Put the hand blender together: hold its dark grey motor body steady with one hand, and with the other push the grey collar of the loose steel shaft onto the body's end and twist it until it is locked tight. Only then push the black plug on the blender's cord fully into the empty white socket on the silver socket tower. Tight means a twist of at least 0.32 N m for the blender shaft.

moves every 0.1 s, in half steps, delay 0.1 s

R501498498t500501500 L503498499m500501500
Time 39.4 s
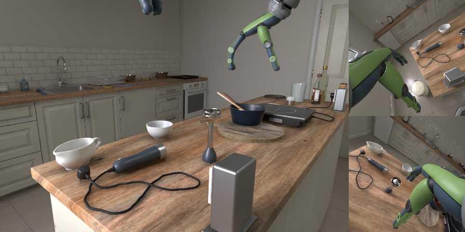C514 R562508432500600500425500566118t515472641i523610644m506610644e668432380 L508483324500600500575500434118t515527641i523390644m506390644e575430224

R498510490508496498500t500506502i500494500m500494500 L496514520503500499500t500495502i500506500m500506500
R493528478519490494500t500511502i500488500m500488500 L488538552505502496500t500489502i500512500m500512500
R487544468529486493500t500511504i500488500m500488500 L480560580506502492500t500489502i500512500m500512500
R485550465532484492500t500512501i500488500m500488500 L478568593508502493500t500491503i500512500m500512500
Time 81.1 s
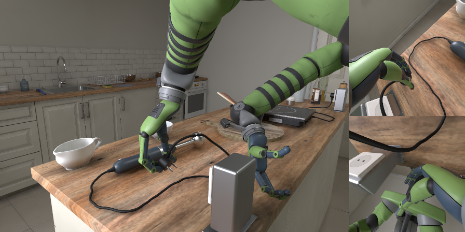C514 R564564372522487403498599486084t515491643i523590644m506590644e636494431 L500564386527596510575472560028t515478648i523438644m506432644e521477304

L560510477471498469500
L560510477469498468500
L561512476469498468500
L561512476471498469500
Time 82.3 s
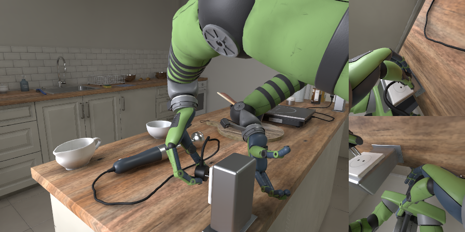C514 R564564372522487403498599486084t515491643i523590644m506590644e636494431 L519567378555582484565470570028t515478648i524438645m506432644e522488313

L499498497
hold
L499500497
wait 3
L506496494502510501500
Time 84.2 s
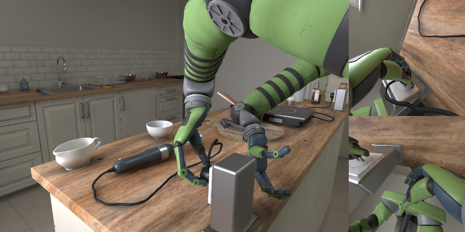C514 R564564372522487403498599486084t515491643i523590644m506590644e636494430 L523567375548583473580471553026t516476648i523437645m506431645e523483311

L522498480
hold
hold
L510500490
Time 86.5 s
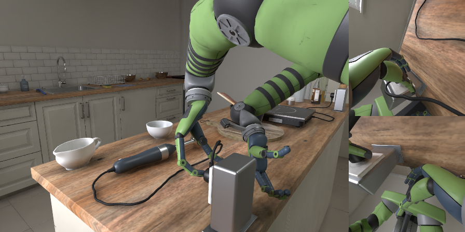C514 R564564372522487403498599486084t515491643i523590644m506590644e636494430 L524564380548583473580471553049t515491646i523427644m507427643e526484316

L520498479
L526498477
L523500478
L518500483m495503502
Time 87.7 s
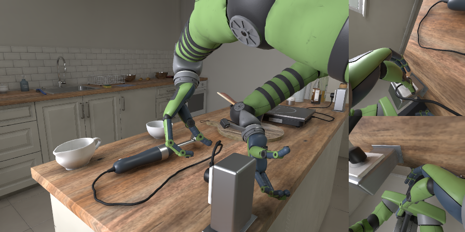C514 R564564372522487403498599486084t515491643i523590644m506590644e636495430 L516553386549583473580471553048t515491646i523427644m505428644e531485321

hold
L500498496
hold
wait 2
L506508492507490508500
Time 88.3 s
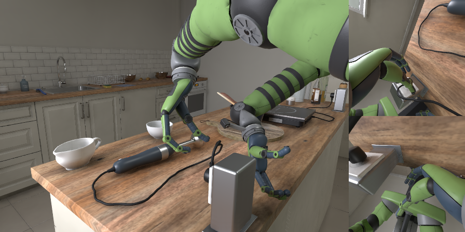C514 R564564372522487403498599486084t515491643i523590644m506590644e636494430 L515552387548583473580471553048t515491646i523427644m506428644e532485322

L513518484513480514500
L517526480517474518500
L520526479517472518500
L520528479517472518500
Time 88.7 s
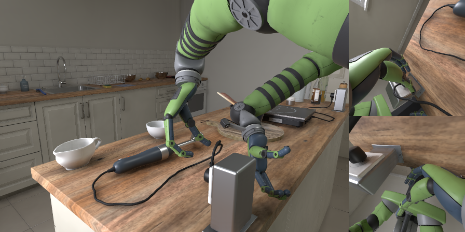C514 R564564372522487403498599486084t515491643i523590644m506590644e636494430 L517555386545588483576473559048t515491646i523427644m506428644e530480317

L520526479517470518500
L520528479519470519500
L520526479517472518500
L519518481511482513500
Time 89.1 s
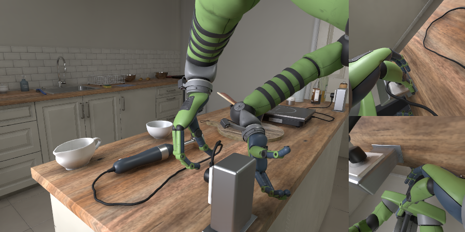C514 R564564372522487403498599486084t515491643i523590644m506590644e636494430 L520561383534594503566474570048t515491646i523427644m506428644e528471308

L518506483
L517500484
L517498484
L518498483
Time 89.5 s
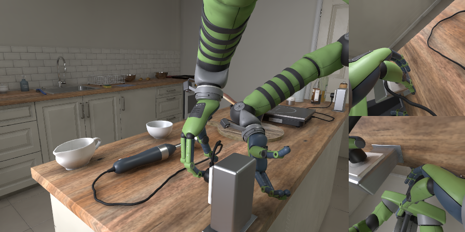C514 R564564372522487403498599486084t515491643i523590644m506590644e636495430 L523563381529595508563474573048t515491646i523427644m506428644e528468305

L522498480
hold
Lm498500500
R502498496 Lm497500500
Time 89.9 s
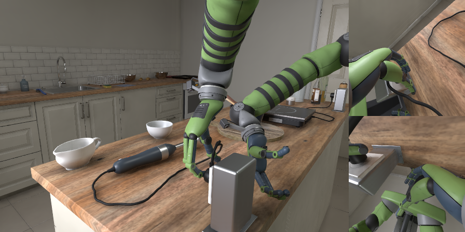C514 R564564372522487403498599486084t515491643i523590644m506590644e636494431 L524563380528595509565474572049t515491646i523427644m510427644e528466304

Lm496500500
Lm495500500
Lm494501500
hold
Lm493501500
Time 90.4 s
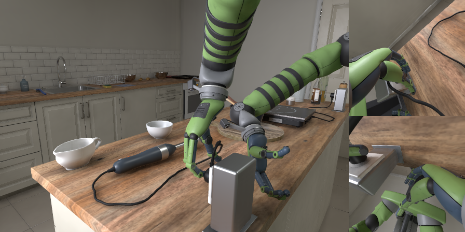C514 R564564372522487403498599486084t515491643i523590644m506590644e636494431 L524563380528596509565474571049t515491646i523427644m510427644e528466303

L519500481
L520500479m493501500
L520500479m493500500
hold
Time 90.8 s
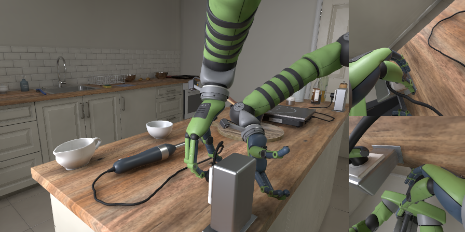C514 R564564372522487403498599486084t515491643i523590644m506590644e636494431 L524563380528596510565474571048t515491646i523427644m508429644e528466303

R503496495
Lm492500500
hold
L516500483m492499500
L498500499
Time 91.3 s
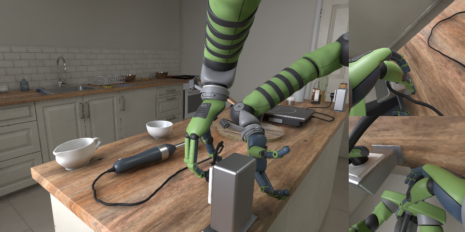C514 R564564372522487403498599486084t515491643i523590644m506590644e636494430 L524563380527596510566474571048t515491646i523427644m507428644e528465302

L476496515m492499500
L459476517m494499499
L448454513m496499499
L447440506m503500500
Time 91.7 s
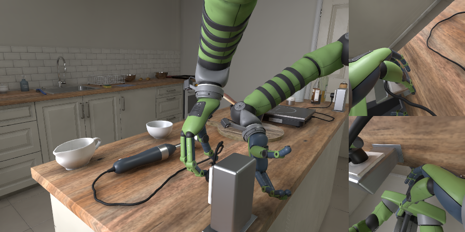C514 R565563371522487403498599487084t515491643i523590644m506590644e636494430 L520560382529595508564474572049t515491646i523427644m499427643e528469305

L450434501m505500501
L454430498
L457432495m504500500
L471454496
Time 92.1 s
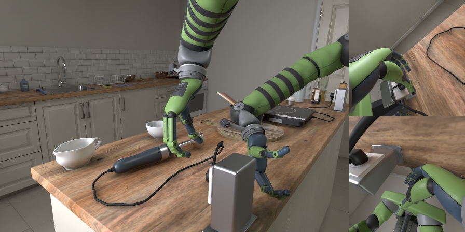C514 R564564372522487403498599486084t515491643i523590644m506590644e636495430 L512550383530595508563474573049t515491646i523427644m503427644e528468305

L487476495
Lm501500500
hold
hold
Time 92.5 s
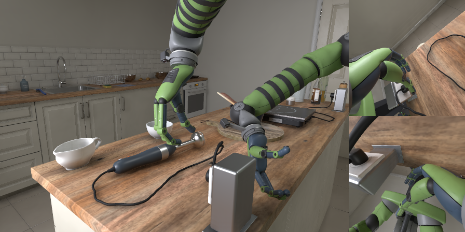C514 R564564372522487403498599486084t515491643i523590644m506590644e636495430 L508544382530595508563474573049t515491646i523427644m506427644e528467304

hold
hold
hold
hold
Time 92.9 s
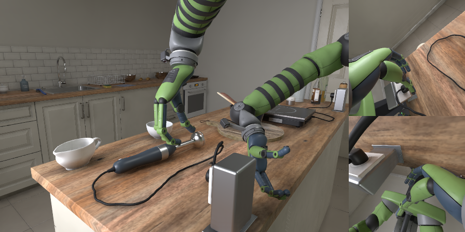C514 R564564372522487403498599486084t515491643i523590644m506590644e636494430 L508544382530595508563475573049t515491646i523427644m506427644e528467304

hold
hold
hold
hold
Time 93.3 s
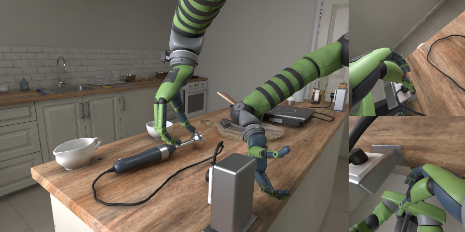C514 R564564372522487403498599486084t515491643i523590644m506590644e636494430 L508544382530595508563475573049t515491646i523427644m506427644e528467304

done
